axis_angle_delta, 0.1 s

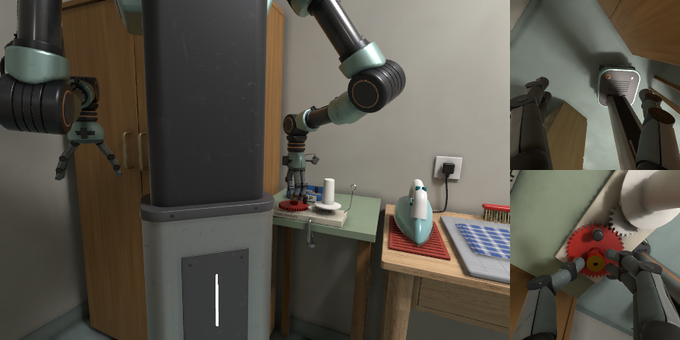R 265 -364 70, -1 1 -100, -100 5 1, 30, tips 0 -24 145, 12 23 147, -12 23 147. L 349 258 159, 0 0 -100, 0 -100 0, 126, tips 0 75 145, 12 -74 147, -12 -74 147. Base. Camera -566 83 315, 93 -34 -17, -34 -94 2

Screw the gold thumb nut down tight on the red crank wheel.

right position: 0.0 0.0 0.0; rotation: 0.02 0.03 -1.00 1.8; gripper: 1.9; thumb: 0.0 0.5 0.0; index: 0.0 -0.6 0.0; middle: 0.0 -0.6 0.0
left position: 0.0 0.0 0.0; rotation: 0.20 -0.98 0.00 0.1
base: 0.0 0.0 0.0
